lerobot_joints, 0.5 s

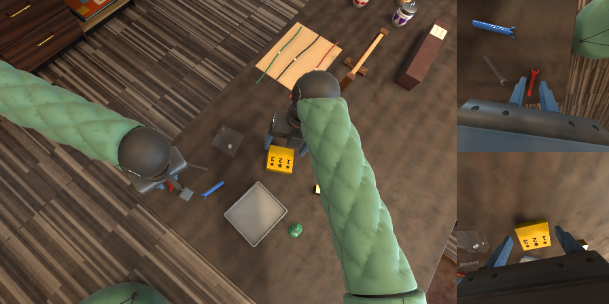R joints 93 9 -96 61 98 -96 18, 930 57 46, -15 -10 -98, 56 -83 0, 86. L joints 98 54 -100 122 91 -84 -32, 649 212 38, 0 0 -100, -98 18 0, 28. Torso joints 494. Camera 634 28 642, 28 20 -94, 70 -71 6
{"right_j1.pos": 92.9, "right_j2.pos": 9.2, "right_j3.pos": -95.9, "right_j4.pos": 61.0, "right_j5.pos": 97.8, "right_j6.pos": -95.7, "right_j7.pos": 17.7, "right_grip.pos": 78, "left_j1.pos": 97.6, "left_j2.pos": 53.6, "left_j3.pos": -100.2, "left_j4.pos": 122.2, "left_j5.pos": 91.0, "left_j6.pos": -84.2, "left_j7.pos": -32.1, "left_grip.pos": 25, "t1.pos": 494.5}

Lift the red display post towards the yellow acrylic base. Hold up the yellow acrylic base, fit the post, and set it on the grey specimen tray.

{"right_j1.pos": 92.5, "right_j2.pos": 9.2, "right_j3.pos": -95.6, "right_j4.pos": 61.0, "right_j5.pos": 97.3, "right_j6.pos": -95.7, "right_j7.pos": 17.8, "right_grip.pos": 78, "left_j1.pos": 98.1, "left_j2.pos": 53.5, "left_j3.pos": -101.0, "left_j4.pos": 122.1, "left_j5.pos": 91.1, "left_j6.pos": -83.6, "left_j7.pos": -32.0, "left_grip.pos": 25, "t1.pos": 495.6}
